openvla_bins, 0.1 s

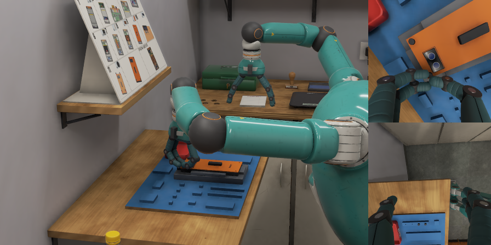R 229 -76 2102, 2 95 31, 97 6 -23, 126, tips 0 -75 146, 12 74 147, -12 74 147. L -6 129 1767, -2 94 34, 72 25 -65, 0, tips 0 8 128, 12 -9 130, -12 -4 129. Base. Camera 1602, -2 -95 -30

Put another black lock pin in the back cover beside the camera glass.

128 128 128 128 128 128 255 128 128 128 128 128 128 128 128 128 128 129 128 128 128 128 0 128 127 127 128 129 127 128 130 127 128 128 128
